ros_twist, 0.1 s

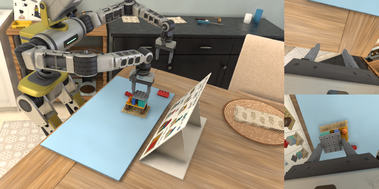R 486 3 116, 0 0 -100, -100 -4 0, 63. L 487 383 132, 0 0 -100, -99 13 0, 73. Base. Camera 796 -969 835, -24 78 -58, 93 35 8

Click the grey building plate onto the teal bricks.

right_twist: {linear: {x: 0.000, y: 0.000, z: 0.000}, angular: {x: 0.00, y: 0.00, z: 0.00}}
right_gripper: {position: 0.053}
left_twist: {linear: {x: 0.000, y: 0.000, z: 0.000}, angular: {x: 0.00, y: 0.00, z: 0.00}}
left_gripper: {position: 0.073}
cmd_vel: {linear: {x: 0.000, y: 0.000}, angular: {z: 0.00}}
